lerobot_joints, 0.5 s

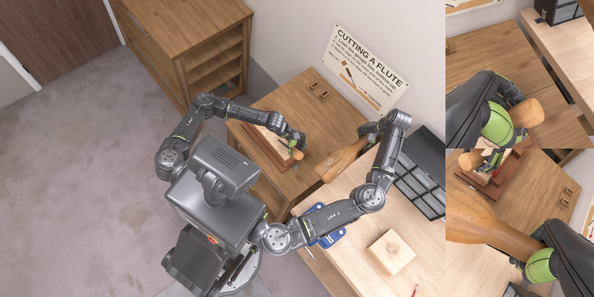R joints 97 35 -86 48 100 -93 -55, 588 -324 1097, -16 -37 -92, 33 86 -40, 0, tips 14 49 119, 21 45 124, 4 42 123, -12 47 122, -27 47 108. L joints 74 18 -83 94 66 -58 68, 465 -107 984, -33 -38 -87, -91 36 19, 32, tips 5 -19 123, 21 -65 125, 5 -67 125, -12 -67 122, -27 -62 109. Torso joints 479. Base. Camera -173 -203 2278, 33 26 -91, 59 -81 -2
{"right_j1.pos": 97.1, "right_j2.pos": 35.1, "right_j3.pos": -86.1, "right_j4.pos": 47.6, "right_j5.pos": 100.3, "right_j6.pos": -92.6, "right_j7.pos": -54.8, "right_grip.pos": 0, "right_thumb_x.pos": 14.1, "right_thumb_y.pos": 48.9, "right_thumb_z.pos": 119.1, "right_index_x.pos": 21.2, "right_index_y.pos": 44.8, "right_index_z.pos": 123.6, "right_middle_x.pos": 4.1, "right_middle_y.pos": 42.1, "right_middle_z.pos": 123.0, "right_ring_x.pos": -12.2, "right_ring_y.pos": 47.0, "right_ring_z.pos": 121.9, "right_little_x.pos": -27.3, "right_little_y.pos": 46.9, "right_little_z.pos": 108.4, "left_j1.pos": 74.5, "left_j2.pos": 18.0, "left_j3.pos": -82.9, "left_j4.pos": 94.1, "left_j5.pos": 65.5, "left_j6.pos": -57.9, "left_j7.pos": 68.0, "left_grip.pos": 33, "left_thumb_x.pos": 4.6, "left_thumb_y.pos": -19.0, "left_thumb_z.pos": 123.4, "left_index_x.pos": 21.1, "left_index_y.pos": -64.5, "left_index_z.pos": 124.8, "left_middle_x.pos": 4.6, "left_middle_y.pos": -66.8, "left_middle_z.pos": 125.3, "left_ring_x.pos": -12.2, "left_ring_y.pos": -66.8, "left_ring_z.pos": 121.8, "left_little_x.pos": -27.1, "left_little_y.pos": -62.5, "left_little_z.pos": 108.5, "t1.pos": 478.9, "forward.pos": 0.0, "left.pos": 0.0, "turn_left.pos": 0.0}

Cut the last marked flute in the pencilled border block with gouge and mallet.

{"right_j1.pos": 97.3, "right_j2.pos": 34.4, "right_j3.pos": -86.1, "right_j4.pos": 46.0, "right_j5.pos": 100.9, "right_j6.pos": -93.9, "right_j7.pos": -54.9, "right_grip.pos": 0, "right_thumb_x.pos": 27.9, "right_thumb_y.pos": 81.8, "right_thumb_z.pos": 97.0, "right_index_x.pos": 17.0, "right_index_y.pos": 13.1, "right_index_z.pos": 101.3, "right_middle_x.pos": 5.9, "right_middle_y.pos": 33.0, "right_middle_z.pos": 116.8, "right_ring_x.pos": -12.2, "right_ring_y.pos": 47.0, "right_ring_z.pos": 121.9, "right_little_x.pos": -26.5, "right_little_y.pos": 47.0, "right_little_z.pos": 108.2, "left_j1.pos": 74.5, "left_j2.pos": 18.0, "left_j3.pos": -82.9, "left_j4.pos": 94.1, "left_j5.pos": 65.5, "left_j6.pos": -58.0, "left_j7.pos": 68.1, "left_grip.pos": 17, "left_thumb_x.pos": 15.6, "left_thumb_y.pos": -59.0, "left_thumb_z.pos": 110.4, "left_index_x.pos": 19.6, "left_index_y.pos": -44.8, "left_index_z.pos": 117.2, "left_middle_x.pos": 4.8, "left_middle_y.pos": -56.7, "left_middle_z.pos": 121.4, "left_ring_x.pos": -12.0, "left_ring_y.pos": -62.1, "left_ring_z.pos": 120.4, "left_little_x.pos": -27.1, "left_little_y.pos": -62.3, "left_little_z.pos": 108.5, "t1.pos": 479.1, "forward.pos": 0.3, "left.pos": 0.3, "turn_left.pos": 0.1}
